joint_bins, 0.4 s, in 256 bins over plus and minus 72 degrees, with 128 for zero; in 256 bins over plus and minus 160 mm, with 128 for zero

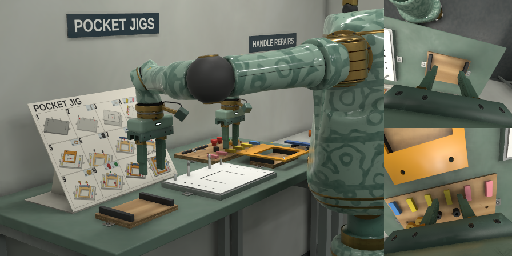R joints 84 63 -96 94 108 -87 79, 465 -386 47, 0 0 -100, 36 93 0, 45. L joints 91 50 -92 99 118 -103 61, 487 264 127, 0 0 -100, 35 94 0, 50. Torso joints 361. Base. Camera -39 1518 479, 31 -93 -19, -95 -32 -2

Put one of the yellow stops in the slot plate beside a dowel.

125 127 128 126 125 132 126 57 128 128 128 128 128 128 128 116 128 128 128 128
